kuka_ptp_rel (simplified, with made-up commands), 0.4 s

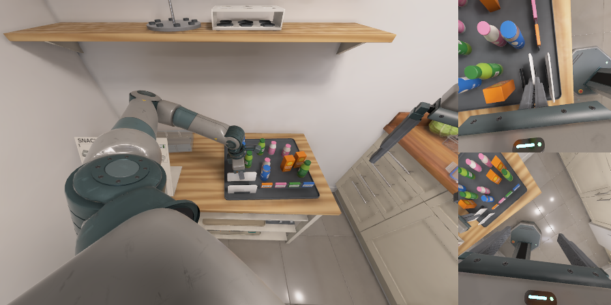R joints 120 28 -97 108 -63 89 -102, 516 -86 456, 0 0 -100, 0 -100 0, 128. L joints 65 68 -91 128 -116 68 20, 459 318 88, 13 -12 -98, -69 -72 0, 3. Torso joints 816. Base. Head 45 47. Camera 112 58 721, 48 48 -73, 71 -71 0

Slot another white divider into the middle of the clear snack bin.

R: PTP_REL {A1 0.00, A2 -0.06, A3 0.00, A4 -0.06, A5 0.01, A6 0.02, A7 -0.01}
L: PTP_REL {A1 3.28, A2 8.74, A3 4.48, A4 1.10, A5 7.07, A6 2.54, A7 0.42}
L: GRIP(0.1)
